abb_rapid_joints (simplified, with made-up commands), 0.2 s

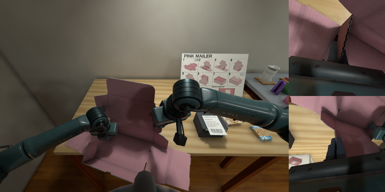R joints 68 34 -72 124 -119 92 66, 402 -62 191, 30 17 -94, -32 95 7, 3. L joints 41 38 -62 102 -138 84 -127, 460 175 17, 22 1 -98, -3 -100 -2, 3. Torso joints 436. Base. Head 0 40. Camera 113 0 574, 77 0 -64, 0 -100 0
T_ROB_R: MoveAbsJ [68.0,34.2,-72.3,124.5,-119.3,92.4,65.7], v10, fine, tool0;
T_ROB_R: g_MoveTo 2.7;
T_ROB_L: MoveAbsJ [41.3,38.1,-62.4,101.6,-137.5,84.0,-127.3], v10, fine, tool0;
T_ROB_L: g_MoveTo 2.5;
Set_torso [436.5];
Set_base [0.0,0.0,0.0];
Set_head [0.0,40.2];

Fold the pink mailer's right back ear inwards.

T_ROB_R: MoveAbsJ [68.0,34.2,-72.2,124.2,-119.2,92.4,65.6], v10, fine, tool0;
T_ROB_R: g_MoveTo 0.0;
T_ROB_L: MoveAbsJ [40.8,37.8,-62.4,100.3,-136.0,82.6,-128.6], v40, fine, tool0;
T_ROB_L: g_MoveTo 0.0;
Set_head [0.1,40.1];
